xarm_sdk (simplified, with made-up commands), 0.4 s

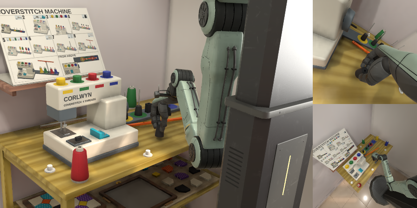R 487 -138 60, -2 1 -100, 98 -22 -2, 22, tips 20 34 149, 31 74 150, 8 75 150, -13 50 69. Base. Camera -598 759 615, 74 -60 -31, -61 -79 6
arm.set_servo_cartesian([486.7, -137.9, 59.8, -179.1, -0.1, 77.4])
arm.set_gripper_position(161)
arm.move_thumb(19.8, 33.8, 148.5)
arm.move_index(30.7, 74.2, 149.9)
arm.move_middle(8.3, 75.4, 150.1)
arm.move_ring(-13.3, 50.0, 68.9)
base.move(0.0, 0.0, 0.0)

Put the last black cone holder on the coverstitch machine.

arm.set_servo_cartesian([536.4, -188.4, 96.9, -179.2, -0.1, 73.7])
arm.set_gripper_position(54)
arm.move_thumb(20.7, 48.6, 144.5)
arm.move_index(29.5, 67.2, 147.9)
arm.move_middle(8.0, 67.4, 147.0)
arm.move_ring(-13.3, 50.5, 67.9)
base.move(-0.2, 0.0, 0.0)
